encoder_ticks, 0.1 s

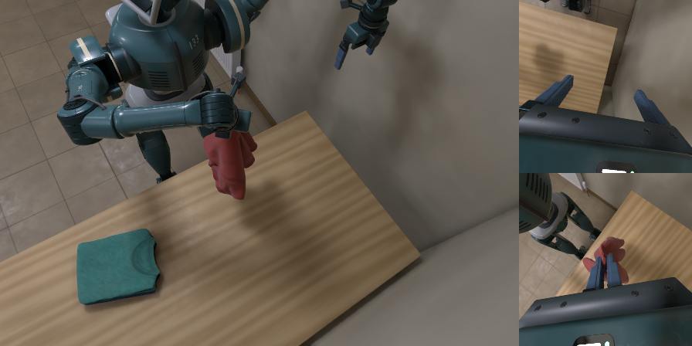R joints 119 15 -91 68 -38 99 -76, 418 12 1263, -33 34 -88, 66 75 4, 7. L joints -6 133 13 85 132 -97 5, 389 443 1257, 0 0 -100, 0 100 0, 110. Torso joints 429. Base. Camera 846 -243 2010, -33 29 -90, 53 85 8
3405,2214,1017,2823,1620,3171,1184,7,1977,3558,2198,3011,3551,945,2105,110,429,0,0,2048

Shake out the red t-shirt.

3412,2178,1020,2776,1599,3236,1117,7,1977,3558,2198,3011,3551,945,2105,110,429,0,0,2048
